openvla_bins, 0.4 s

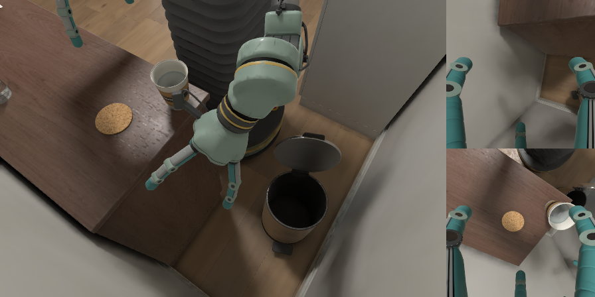R -267 -275 568, 6 46 89, 82 48 -31, 142, tips 0 -82 147, 71 41 147, -71 41 147. L -54 47 521, -47 61 64, -3 -74 67, 142, tips 0 82 147, 71 -41 147, -71 -41 147. Camera 1480, -6 -46 -88

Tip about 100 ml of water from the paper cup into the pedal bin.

100 102 141 128 128 128 255 128 128 128 128 128 128 128 128 128 120 100 138 133 132 124 205 128 116 128 116 135 128 140 135 128
